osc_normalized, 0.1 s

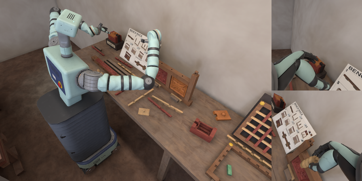R 599 -226 333, 0 2 -100, 94 34 1, 18, tips 13 23 105, 20 54 105, 5 53 105. L 562 338 301, 83 -23 -50, -26 -96 0, 70, tips 13 2 104, 20 -80 105, 6 -80 105. Base. Camera -183 -900 1001, 46 52 -72, 75 -66 0

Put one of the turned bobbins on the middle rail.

[-0.002, -0.002, 0.001, 0.000, 0.000, 0.000, 0.92, 0.000, 0.000, 0.000, 0.000, 0.000, 0.000, 0.000, 0.000, 0.000, -0.002, -0.002, 0.002, 0.000, 0.000, 0.000, -0.73, 0.000, 0.000, 0.000, 0.000, 0.000, 0.000, 0.000, 0.000, 0.000, 0.073, -0.136, 0.000]
